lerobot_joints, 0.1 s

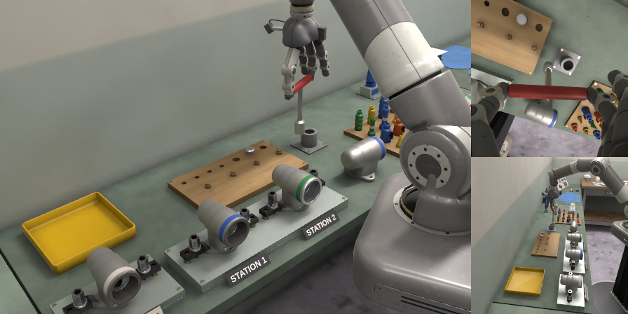R joints 22 40 -40 81 3 81 6, 477 -460 1047, -1 1 -100, -7 -100 -1, 113, tips 0 -72 176, 30 95 176, 0 65 178, -30 101 174. Torso joints 777. Camera 28 748 1567, 42 -76 -50, -89 -46 -5
{"j1.pos": 22.1, "j2.pos": 40.3, "j3.pos": -39.6, "j4.pos": 81.1, "j5.pos": 3.0, "j6.pos": 81.1, "j7.pos": 5.9, "grip.pos": 74, "thumb_x.pos": 0.0, "thumb_y.pos": -71.6, "thumb_z.pos": 176.1, "index_x.pos": 30.3, "index_y.pos": 94.6, "index_z.pos": 176.0, "middle_x.pos": 0.0, "middle_y.pos": 64.7, "middle_z.pos": 178.1, "ring_x.pos": -30.3, "ring_y.pos": 100.8, "ring_z.pos": 174.2, "t1.pos": 776.9}

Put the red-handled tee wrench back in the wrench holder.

{"j1.pos": 25.6, "j2.pos": 45.0, "j3.pos": -42.2, "j4.pos": 75.0, "j5.pos": 5.7, "j6.pos": 84.1, "j7.pos": 14.8, "grip.pos": 64, "thumb_x.pos": 0.0, "thumb_y.pos": -40.3, "thumb_z.pos": 176.3, "index_x.pos": 30.3, "index_y.pos": 94.5, "index_z.pos": 176.1, "middle_x.pos": 0.0, "middle_y.pos": 18.8, "middle_z.pos": 172.2, "ring_x.pos": -30.3, "ring_y.pos": 100.5, "ring_z.pos": 174.3, "t1.pos": 777.0}
